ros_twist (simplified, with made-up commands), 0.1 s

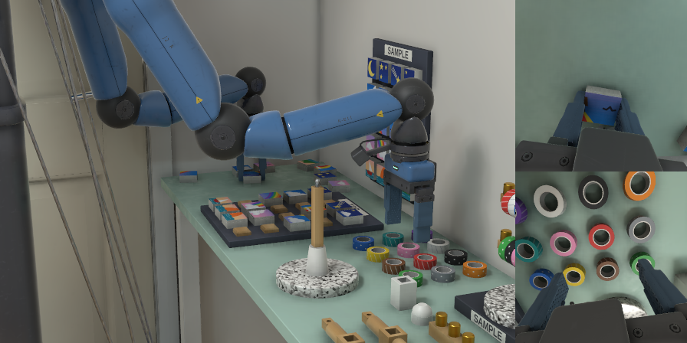R 549 -362 77, 0 0 -100, 0 -100 0, 94. L 470 263 17, 0 0 -100, -97 26 0, 41. Base. Camera -149 -1628 568, 31 91 -26, 95 -32 -1

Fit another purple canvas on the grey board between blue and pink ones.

right_twist: {linear: {x: 0.000, y: 0.000, z: 0.000}, angular: {x: 0.00, y: 0.00, z: 0.00}}
right_gripper: {position: 0.094}
left_twist: {linear: {x: -0.010, y: -0.009, z: 0.128}, angular: {x: 0.00, y: 0.00, z: -0.09}}
left_gripper: {position: 0.031}
cmd_vel: {linear: {x: 0.000, y: 0.000}, angular: {z: 0.00}}
